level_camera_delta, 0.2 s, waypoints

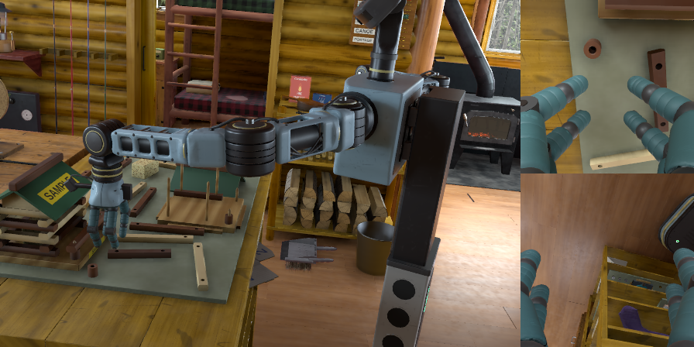R 424 494 1975, 0 100 0, 19 0 -98, 112, tips 19 -66 131, 19 66 131, -19 66 131, -19 -66 131. L -280 528 1010, 2 100 1, 8 -1 100, 33, tips 19 25 131, 19 -24 131, -19 -24 131, -19 24 131. Base. Camera 629, 3 34 94, 100 -8 0

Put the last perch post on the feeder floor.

R500500500i500500500 L485523483499500502501t500501500i500499500m500500500r500500500
